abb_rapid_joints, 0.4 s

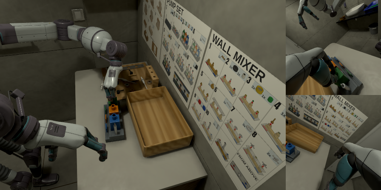R joints 62 61 -17 125 61 -99 38, 613 -354 1211, 1 0 -100, 100 0 1, 119, tips 21 -14 152, 30 130 154, 6 130 154. L joints 92 41 -76 91 109 -71 -58, 695 77 1029, 1 -3 -100, 20 98 -3, 6, tips 22 -40 153, 23 -78 154, 9 -55 79. Torso joints 514. Camera 765 -637 1711, 10 72 -69, 99 -11 2
T_ROB_R: MoveAbsJ [61.5,60.5,-16.8,124.7,60.6,-98.9,38.3], vmax, fine, tool0;
T_ROB_R: g_MoveTo 119.0;
T_ROB_R: Set_thumb [21.3,-13.7,151.9];
T_ROB_R: Set_index [29.9,129.7,153.6];
T_ROB_R: Set_middle [5.8,130.3,154.5];
T_ROB_L: MoveAbsJ [92.0,40.9,-75.6,91.1,109.3,-70.8,-57.8], vmax, fine, tool0;
T_ROB_L: g_MoveTo 5.9;
T_ROB_L: Set_thumb [21.7,-40.2,152.9];
T_ROB_L: Set_index [23.5,-77.6,154.5];
T_ROB_L: Set_middle [8.6,-55.4,78.8];
Set_torso [514.1];

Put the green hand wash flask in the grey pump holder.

T_ROB_R: MoveAbsJ [61.5,60.6,-16.8,124.7,60.6,-98.9,38.3], vmax, fine, tool0;
T_ROB_R: Set_thumb [21.2,-13.5,151.9];
T_ROB_R: Set_index [30.0,129.5,153.6];
T_ROB_R: Set_middle [5.7,130.2,154.5];
T_ROB_L: MoveAbsJ [91.5,40.8,-75.6,90.9,109.0,-70.6,-58.0], vmax, fine, tool0;
T_ROB_L: g_MoveTo 3.3;
T_ROB_L: Set_thumb [21.7,-40.1,152.9];
T_ROB_L: Set_middle [8.6,-55.5,78.9];
